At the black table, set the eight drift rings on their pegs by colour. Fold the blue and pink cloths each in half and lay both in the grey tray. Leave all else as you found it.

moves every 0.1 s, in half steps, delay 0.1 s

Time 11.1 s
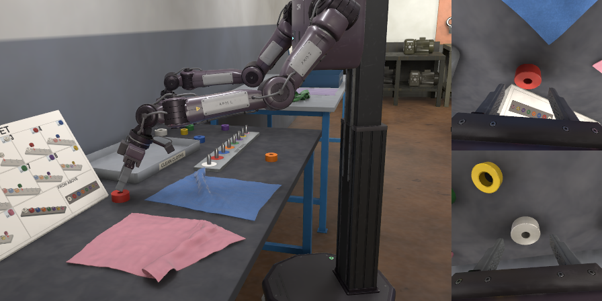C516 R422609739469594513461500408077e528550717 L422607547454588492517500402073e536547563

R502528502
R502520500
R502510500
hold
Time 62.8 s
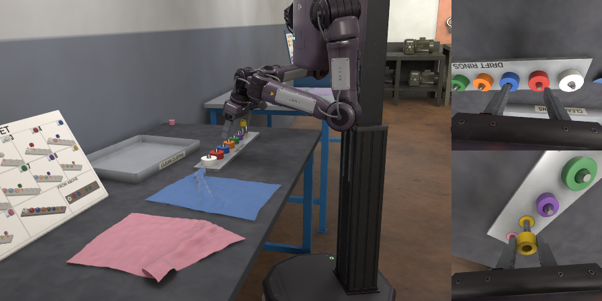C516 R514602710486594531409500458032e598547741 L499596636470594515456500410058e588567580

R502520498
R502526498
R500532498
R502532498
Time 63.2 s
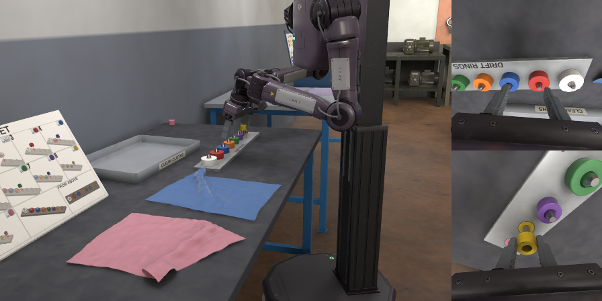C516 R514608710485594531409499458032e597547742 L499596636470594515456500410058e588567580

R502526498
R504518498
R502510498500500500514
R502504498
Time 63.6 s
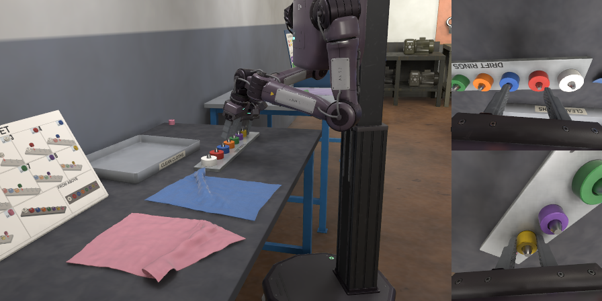C516 R514613710485594531409499458032e596547742 L499596636470594515456500410058e588567580

hold
hold
hold
hold
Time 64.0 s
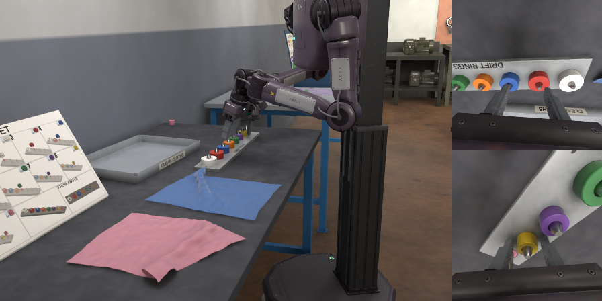C516 R514614710486594531409500458046e596548741 L499596636470594515456500410058e588567580

R502496498
R502486498
R502474500
R498456504
R491444509500498500506
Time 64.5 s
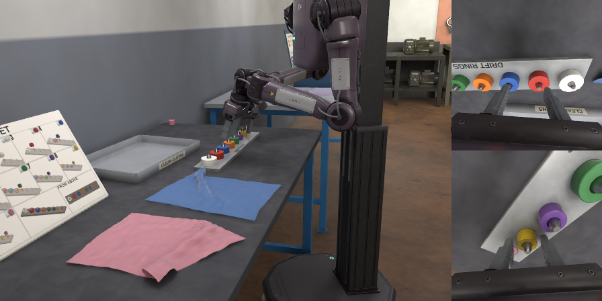C516 R514611710486594531409500458046e597547741 L499596636470594515456500410058e588567580

R476446522502496502500
R459458539504494502500
R441476555504492502500
R430492566506490504500
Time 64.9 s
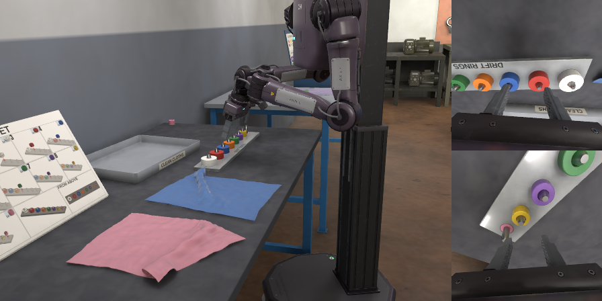C516 R509601714484594531410499456049e598550736 L499596636470594515456500410058e588567580

R426498570508490505500
R424500572506490504500
R424500572506488504500
R424498572505488506500
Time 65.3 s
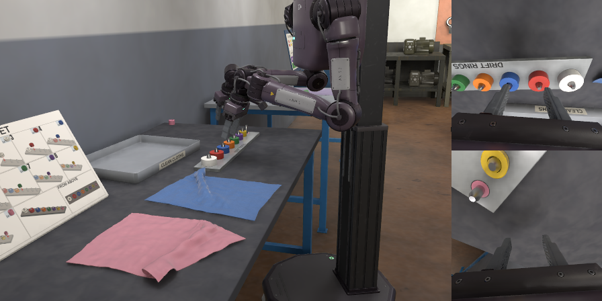C516 R491599731479592534414499449052e592559726 L499596636470594515456500410058e588567580

R424498572505488506500
R424500572508488505500
R424498572508490505500
R424496572505490506500
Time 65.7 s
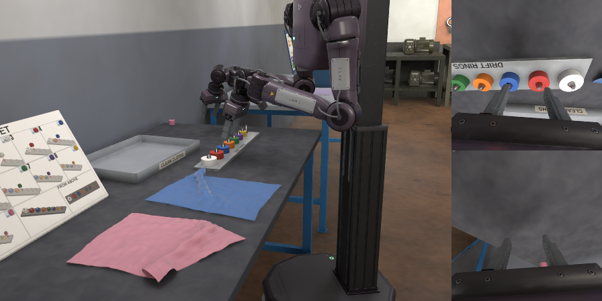C516 R474600748473590535419499441052e578563720 L499596636470594515456500410058e588567580

R424496572505488506500
R424498572508488505500
R423498574508490505500
R423496574505490506500e427472532
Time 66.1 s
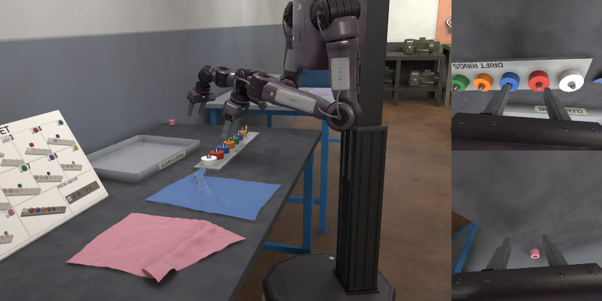C516 R459600762468588536424498435052e562563722 L499596636470594515456500410058e588567580

R424496572505488506500
R426496572506488504500
R432504566506490504500
R439512559507490507500
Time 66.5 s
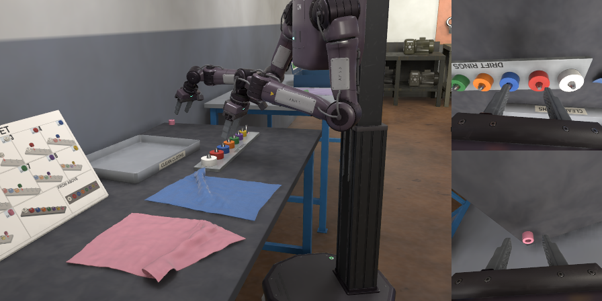C516 R439601780462585536430499428052e545555729 L499596636470594515456500410058e588567580

R454522544506492504500
R469526533504494504500
R484520521504496502500
R495512510504498502500
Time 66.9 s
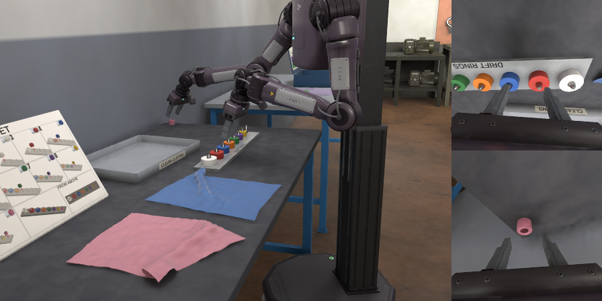C516 R428606790457583536435499424052e533546733 L499596636470594515456500410058e588567580

R500504504
hold
R504496500500500500500
hold
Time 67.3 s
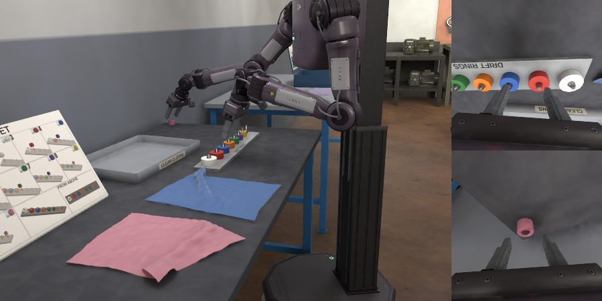C516 R427608792456582537436500423052e531544733 L499596636470594515456500410058e588567580

R502496498500500500494
R502500498
R502506498
R502514500
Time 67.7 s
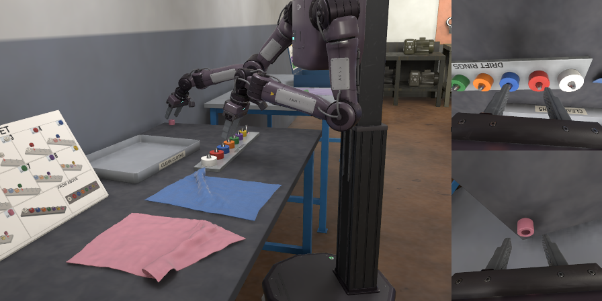C516 R427609792456582536436500423052e531544733 L499596636470594515456500410058e588567580

R502520500
R502522500
R502522500
R502514498
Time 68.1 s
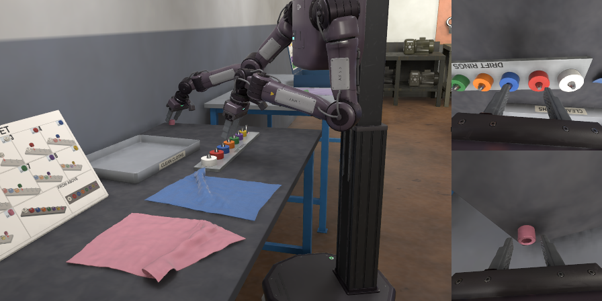C516 R426614793456582536436500423046e528542733 L499596636470594515456500410058e588567580

R504508498
hold
hold
R504496496500500500460
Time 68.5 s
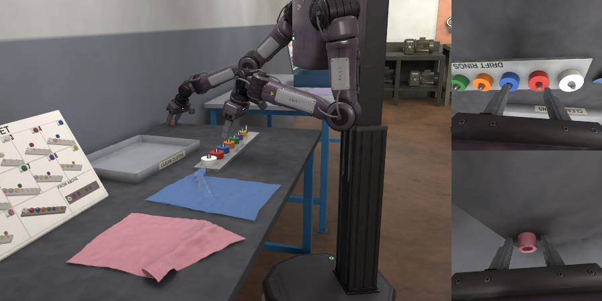C516 R426617793456582537436500423046e526540732 L499596636470594515456500410058e588567580

R504496496500500500460
R504496496500500500460
hold
R504496498500500500460
R504496498500500500471
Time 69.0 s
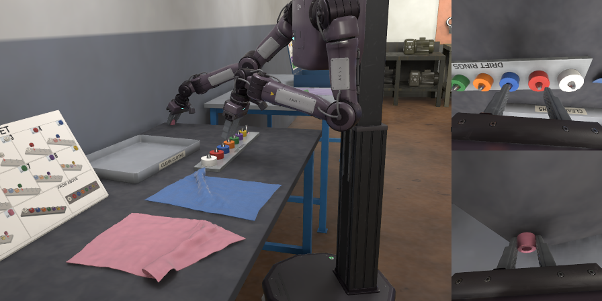C516 R426617793456582536436500423030e526541732 L499596636470594515456500410058e588567580

R504494498
R504486496
R506472495
R513454489
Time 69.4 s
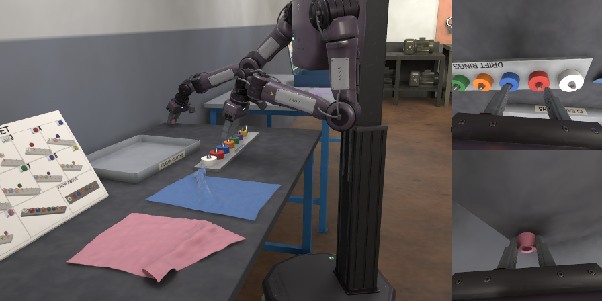C516 R426616793456582536436500423029e527541733 L499596636470594515456500410058e588567580

R521438484500502500500
R536440473500506500500
R551452462500508500500
R567472449500508500500
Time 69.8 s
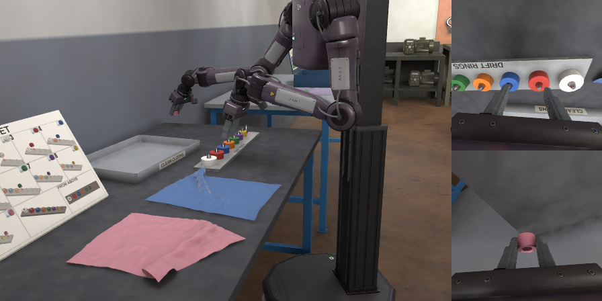C516 R431604789457582537434500425029e537549732 L499596636470594515456500410058e588567580

R577488440500508500500
R582498437500510500500
R584502437500512500500
R584502435500510500500
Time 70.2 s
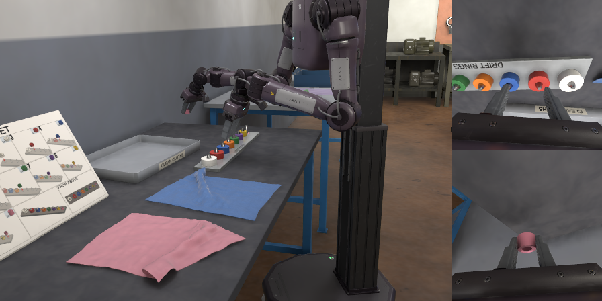C516 R449600776460582541429500430029e556559728 L499596636470594515456500410058e588567580

R584502435500510500500
R584502437500510500500
R584504435500510500500
R584502435500510500500
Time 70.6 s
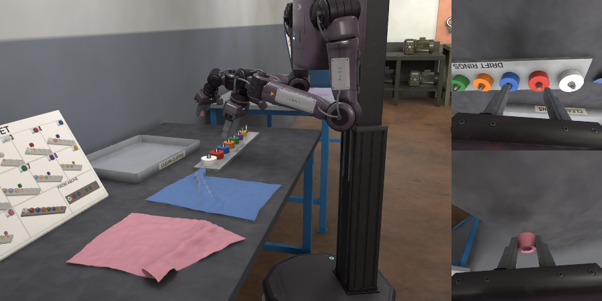C516 R468601762463582544424500436029e576561726 L499596636470594515456500410058e588567580

R584502435500510500500
R582502437500512500500
R584502437500512498500
R584502437500510498500
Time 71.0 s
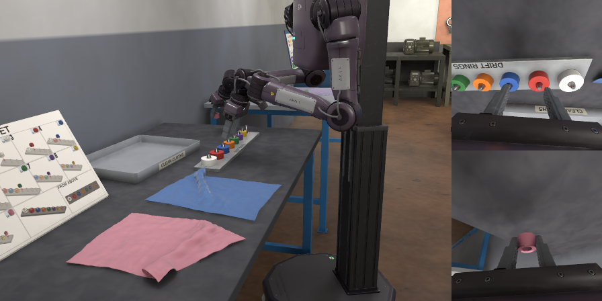C516 R484601749465582546419499441029e592554735 L499596636470594515456500410058e588567580

R582502437500510500500
R582502435500510500500
R582502437500510500500
R577502444500510498500e420422561
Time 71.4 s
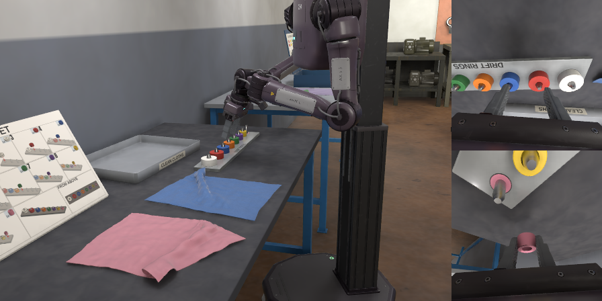C516 R502601735469582549415499447029e588535757 L499596636470594515456500410058e588567580

R566500453500508498500e437446533
R547500466500506500500
R528500480
R515500491500502500500
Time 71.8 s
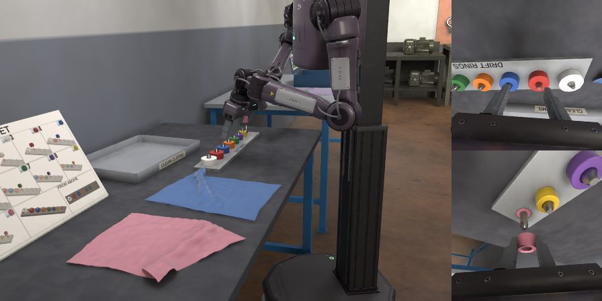C516 R517601724473582551412500453029e572521766 L499596636470594515456500410058e588567580

hold
hold
hold
hold
R500502498
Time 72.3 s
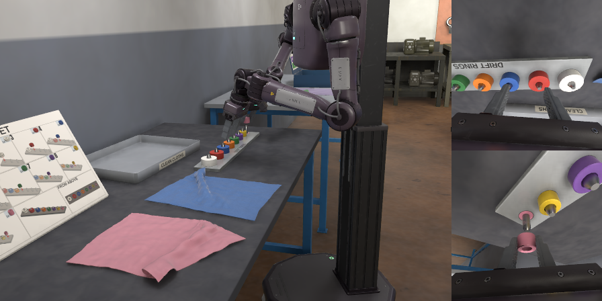C516 R518602724473582551412500453029e572520767 L499596636470594515456500410058e588567580

R502506496
R502512496
R500520496
R502528496
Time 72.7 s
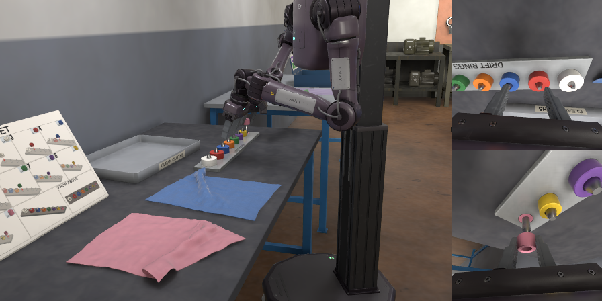C516 R518604724473582551412500453029e571521766 L499596636470594515456500410058e588567580

R502532498
R502530498
R502526498
R504518496
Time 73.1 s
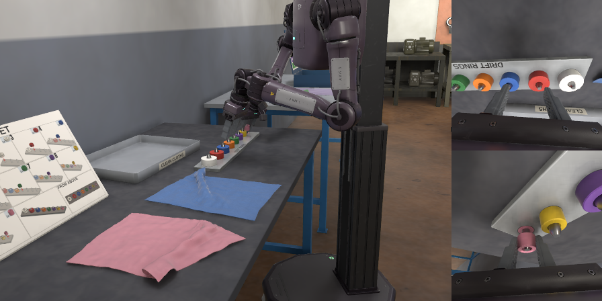C516 R517611724473582551412500453029e570524765 L499596636470594515456500410058e588567580

R502510498500500500515
hold
hold
hold
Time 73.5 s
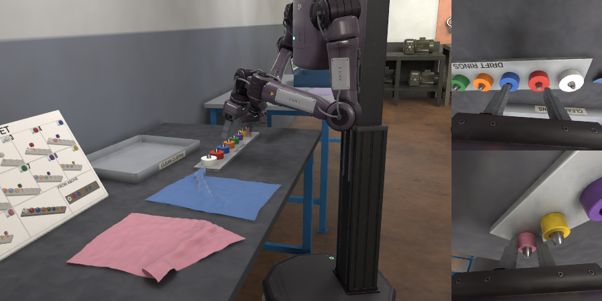C516 R517613724473582551412500453029e570525764 L499596636470594515456500410058e588567580

hold
hold
L500498498500500500514
R502488498 L499498492498504502500
R502474496 L494498481496510502500
